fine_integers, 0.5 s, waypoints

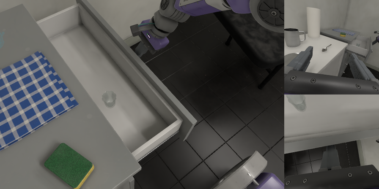R 194 -769 91, 38 -25 -89, 0 -96 27, 0. L 362 49 254, 51 -86 -7, -86 -51 -5, 94. Camera 502 -364 725, -31 -37 -87, -80 60 3
19366,-76900,9130,28194,722,5514,0,36185,4938,25412,16457,-9878,15819,9400

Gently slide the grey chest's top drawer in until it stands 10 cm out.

26735,-77033,8999,28155,801,6075,40,36330,4859,25356,16474,-9879,15800,9400
